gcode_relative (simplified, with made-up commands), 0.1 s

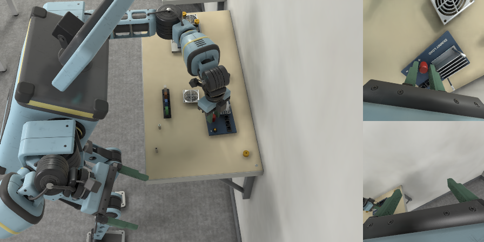R 289 -451 342, 85 -15 -51, -25 -96 -13, 110. L 533 -5 34, 0 0 -100, 80 60 0, 25. Base. Camera 386 -881 1272, 2 57 -82, 100 -8 -3

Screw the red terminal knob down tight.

T2 G91 G1 X0.0 Y0.0 Z1.1 A0.0 B0.0 C10.0 S25.1
